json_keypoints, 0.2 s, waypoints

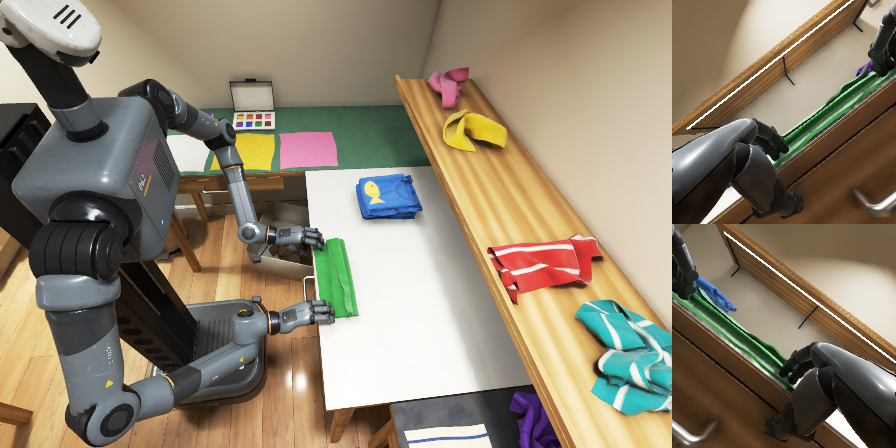R 470 -169 791, 67 7 -74, 74 7 67, 57, tips 16 10 124, 27 84 124, 6 84 124, -16 83 121. L 470 74 791, 67 -8 -74, -74 8 -67, 57, tips 17 -10 123, 27 -83 124, 6 -84 125, -16 -83 121. Base. Camera 413 -574 1721, 13 63 -77, 99 -14 5
{"right": {"points": [389.7, -176.6, 879.7, 441.7, -171.4, 764.9, 498.6, -166.1, 817.0], "thumb": [16.2, 10.1, 123.8], "index": [26.9, 83.9, 124.4], "middle": [5.6, 84.0, 124.4], "ring": [-15.8, 83.4, 121.2]}, "left": {"points": [389.9, 83.4, 880.1, 441.8, 77.2, 765.5, 498.2, 70.9, 817.0], "thumb": [16.7, -10.4, 123.5], "index": [26.9, -83.4, 124.2], "middle": [5.6, -83.7, 124.7], "ring": [-15.8, -82.8, 121.2]}, "base": [0.0, 0.0, 0.000]}

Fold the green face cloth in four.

{"right": {"points": [387.4, -176.6, 877.3, 445.4, -171.0, 767.4, 493.3, -166.5, 812.7], "thumb": [17.2, 17.1, 123.8], "index": [25.9, 74.9, 124.4], "middle": [5.6, 76.0, 124.4], "ring": [-14.8, 75.4, 121.2]}, "left": {"points": [388.3, 83.4, 877.4, 445.5, 76.7, 767.2, 492.8, 71.4, 811.2], "thumb": [16.7, -18.4, 123.5], "index": [25.9, -75.4, 124.2], "middle": [5.6, -75.8, 124.7], "ring": [-14.8, -74.8, 121.2]}, "base": [0.0, 0.0, 0.001]}
